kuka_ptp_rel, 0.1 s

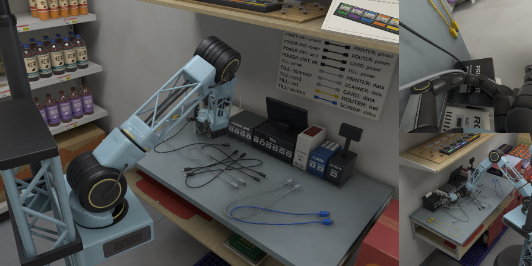R joints -2 53 27 107 116 44 -152, 719 503 64, 28 92 -28, 35 17 92, 0, tips 0 -14 158, 30 124 157, 0 8 160, -30 122 159. Torso joints 456. Base. Camera -126 -818 851, 47 73 -49, 85 -53 2

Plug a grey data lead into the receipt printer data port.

PTP_REL {A1 0.58, A2 1.08, A3 0.06, A4 -1.69, A5 -5.08, A6 1.51, A7 3.72}
SET_thumb({thumb_x 0.0, thumb_y -1.4, thumb_z 0.8})
